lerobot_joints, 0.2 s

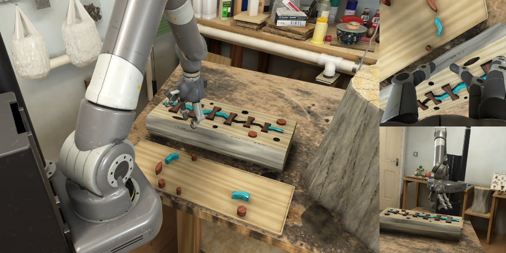R joints -26 28 12 111 -17 46 -61, 470 316 160, 1 6 -100, 0 100 6, 33, tips 0 -30 176, 30 118 163, 0 27 178, -30 123 159. Torso joints 843. Base. Camera -34 -510 794, 43 70 -57, 85 -52 0
{"j1.pos": -26.0, "j2.pos": 28.1, "j3.pos": 12.4, "j4.pos": 110.5, "j5.pos": -17.3, "j6.pos": 46.1, "j7.pos": -61.0, "grip.pos": 22, "thumb_x.pos": 0.0, "thumb_y.pos": -29.5, "thumb_z.pos": 175.8, "index_x.pos": 30.3, "index_y.pos": 117.9, "index_z.pos": 162.9, "middle_x.pos": 0.0, "middle_y.pos": 27.0, "middle_z.pos": 177.8, "ring_x.pos": -30.3, "ring_y.pos": 122.8, "ring_z.pos": 158.8, "t1.pos": 842.7, "forward.pos": 0.0, "left.pos": 0.0, "turn_left.pos": 0.0}

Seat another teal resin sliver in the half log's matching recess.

{"j1.pos": -24.1, "j2.pos": 25.4, "j3.pos": 16.9, "j4.pos": 116.7, "j5.pos": -17.9, "j6.pos": 43.7, "j7.pos": -70.1, "grip.pos": 22, "thumb_x.pos": 0.0, "thumb_y.pos": -30.0, "thumb_z.pos": 176.2, "index_x.pos": 30.3, "index_y.pos": 120.9, "index_z.pos": 159.9, "middle_x.pos": 0.0, "middle_y.pos": 27.5, "middle_z.pos": 177.7, "ring_x.pos": -30.3, "ring_y.pos": 125.4, "ring_z.pos": 156.2, "t1.pos": 842.6, "forward.pos": -0.1, "left.pos": 0.0, "turn_left.pos": 0.0}
